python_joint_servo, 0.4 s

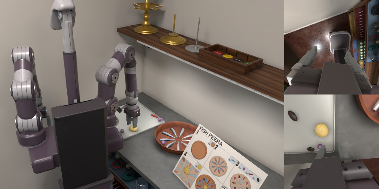R joints 60 6 44 122 -6 8 17, 172 -391 86, -1 -1 -100, -95 -32 1, 41. L joints -14 4 31 128 0 17 -1, 293 128 137, -1 0 -100, -26 -97 0, 94. Torso joints 736. Base. Camera -1173 246 1118, 78 -40 -48, -45 -89 3
right.servo_j([1.051, 0.102, 0.769, 2.136, -0.107, 0.138, 0.299])
right.gripper.move(0.041)
left.servo_j([-0.250, 0.061, 0.545, 2.239, 0.005, 0.301, -0.020])
left.gripper.move(0.094)
torso.move(0.736)
base.move(0.000, 0.000, 0.000)

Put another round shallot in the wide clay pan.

right.servo_j([0.806, 0.177, 0.809, 2.099, -0.040, 0.059, 0.417])
left.servo_j([-0.249, 0.061, 0.545, 2.239, 0.010, 0.301, -0.025])
